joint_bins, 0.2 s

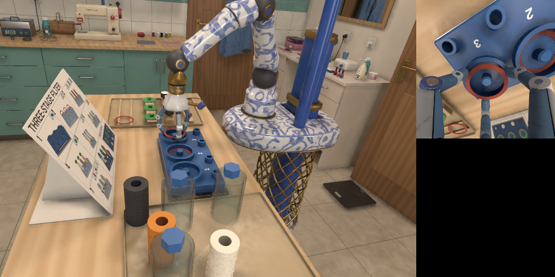R joints -51 30 -36 106 22 51 -27, 471 171 71, 0 0 -100, 85 52 0, 75, tips 0 -43 147, 41 24 146, -40 23 146. Torso joints 524. Base. Camera 639 1057 552, -28 -83 -49, -96 27 9

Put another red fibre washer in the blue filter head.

128 128 128 128 128 128 128 143 128 125 128 132 130 128 124 130 128 128 128 128 128
